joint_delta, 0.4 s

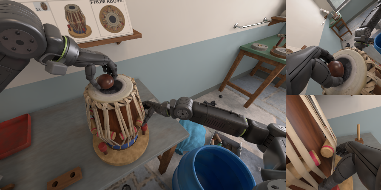R joints 36 59 -53 120 68 -29 61, 465 -84 848, -11 81 -57, 99 14 1, 81, tips 13 -11 103, 18 89 104, 3 90 105, -10 90 102, -24 88 85. L joints 84 33 -52 115 85 -82 20, 446 17 1071, 7 -12 -99, -51 85 -14, 42, tips 12 -12 104, 17 -65 105, 3 -68 106, -11 -62 103, -24 -62 91. Torso joints 614. Base. Head -14 43. Camera 132 -19 1290, 71 -18 -68, -24 -97 0

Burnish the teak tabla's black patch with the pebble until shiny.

R500500500501500500500500t500500500i500500500m500500500r500500500l500499501 L499489494494491501502485t501466490i500518496m500511497r501506499l500500500 B500500500
